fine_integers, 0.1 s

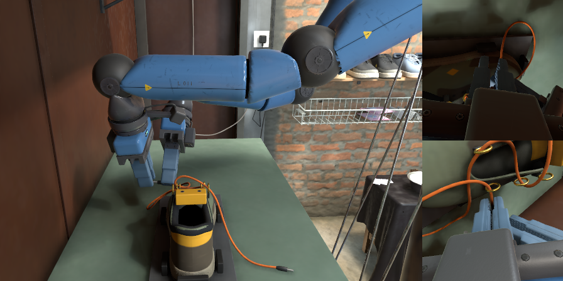R 616 37 110, 17 61 -78, 10 78 62, 6. L 661 51 123, -16 -25 -96, -17 -95 27, 12. Base. Camera 622 698 431, -13 -93 -34, -99 14 0
61576,3668,10961,2221,28413,9889,610,66051,5067,12349,28554,-2809,-1916,1176,0,0,0

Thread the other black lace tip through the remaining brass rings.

62233,461,11124,4408,29177,10680,10,65832,6382,13366,27935,-2416,-1380,1176,12,-7,-2
